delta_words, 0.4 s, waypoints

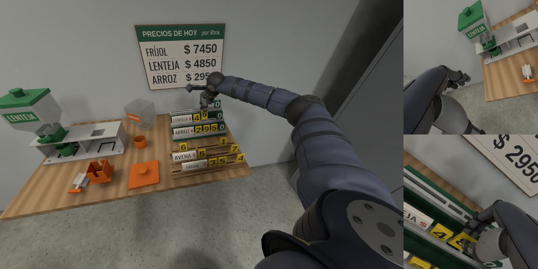R 15 412 665, -2 100 2, -20 -3 98, 3, tips 15 38 124, 24 56 125, 6 56 125, -10 43 55, -22 42 51. L -533 200 119, 0 100 0, 51 0 -86, 96, tips 15 12 123, 21 -106 124, 4 -106 125, -13 -107 122, -28 -104 102. Base. Head -31 41. Camera 1346, 0 65 76, 100 0 0

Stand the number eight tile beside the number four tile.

R down 10 tipaway 0 close 3t502516494i499492497m499492496r500499500l501500500 L right 0 B500500500
